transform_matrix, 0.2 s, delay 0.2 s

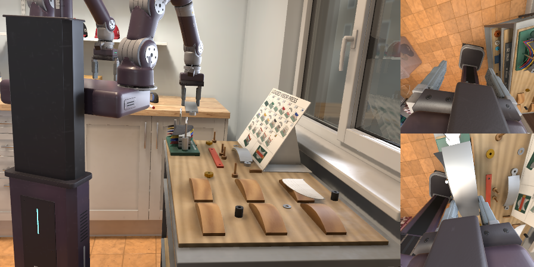R 392 -268 216, 0 0 -100, 45 -89 0, 50. L 393 130 289, 0 0 -100, 0 -100 0, 94. Base. Camera -1035 -738 455, 93 27 -24, 30 -95 6
right matrix: 0.894 0.449 0.003 0.392 0.449 -0.894 -0.003 -0.268 0.001 0.004 -1.000 0.216; gripper: 0.050
left matrix: 1.000 0.000 -0.002 0.393 0.000 -1.000 0.001 0.130 -0.002 -0.001 -1.000 0.289; gripper: 0.094
base: 0.000 0.000 0.000

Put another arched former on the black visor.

right matrix: 0.894 0.449 0.005 0.395 0.449 -0.894 -0.002 -0.242 0.003 0.004 -1.000 0.203; gripper: 0.040
left matrix: 1.000 0.000 -0.001 0.393 0.000 -1.000 0.002 0.131 -0.001 -0.002 -1.000 0.289
